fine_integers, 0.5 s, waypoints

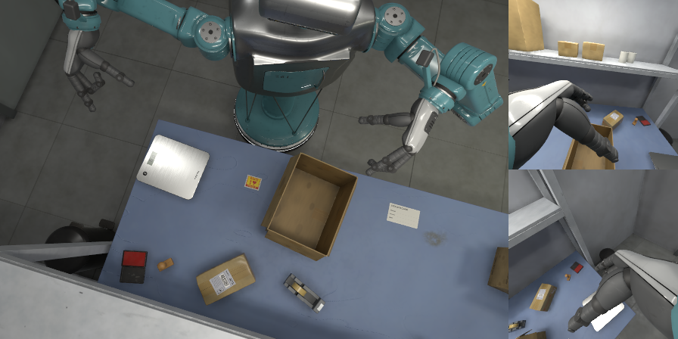R 340 -462 516, 62 46 -64, 25 -88 -40, 72, tips 15 -12 123, 16 105 124, 6 43 74. L 495 91 512, 3 -76 -65, -100 2 -6, 91, tips 15 12 123, 19 -105 124, 4 -82 122. Camera 665 -159 1128, -21 1 -98, 7 100 -1
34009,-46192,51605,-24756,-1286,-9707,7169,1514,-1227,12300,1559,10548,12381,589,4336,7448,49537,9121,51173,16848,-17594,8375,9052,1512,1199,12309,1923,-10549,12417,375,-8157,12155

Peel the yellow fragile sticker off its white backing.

34002,-46191,51613,-24754,-1289,-9734,7162,1500,-1198,12309,1575,10562,12423,587,4334,7435,49531,9122,51182,16859,-17582,8382,7157,1512,1192,12311,1575,-10563,12423,591,-4323,7433
